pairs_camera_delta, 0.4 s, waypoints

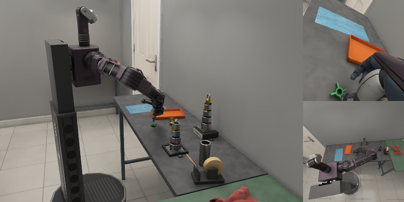R 18 103 1547, -14 92 37, 23 -33 92, 17, tips 12 19 105, 13 60 105, 5 37 63, -8 34 56, -18 33 50. Base. Camera 1478, 1 -94 -34

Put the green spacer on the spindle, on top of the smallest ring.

position x=-4 y=+33 z=+12 rotation rx=-0.1 ry=+0.0 rz=+0.0 grip=-8 thumb thumb_x=+0 thumb_y=+6 thumb_z=+0 index index_x=+0 index_y=-4 index_z=+0 middle middle_x=+0 middle_y=+0 middle_z=+0 ring ring_x=+0 ring_y=+0 ring_z=+0 little little_x=+0 little_y=+0 little_z=+0 | base forward=+0 left=+0 turn_left=+0.0
